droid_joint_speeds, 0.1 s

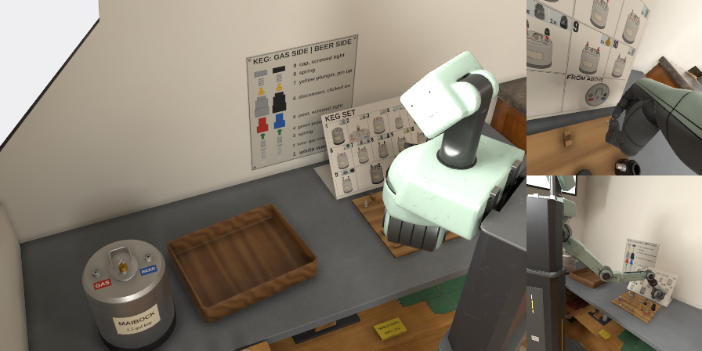R joints 71 44 54 -2 -61 3, 346 -731 822, 0 0 -100, 29 -96 0, 0, tips 23 43 128, 25 67 131, 8 53 78, -13 50 69. Torso joints 590. Base. Camera -234 819 2115, 51 -58 -64, -76 -64 -3

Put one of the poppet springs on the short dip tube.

[-0.23, -0.41, 0.93, -0.06, -0.52, 0.11, 1.00, 0.000, 0.000, 0.000, 0.000, 0.000, 0.000, 0.000, 0.000, 0.000, 0.000, 0.000, 0.000, 0.001, 0.000, 0.000, 0.00]
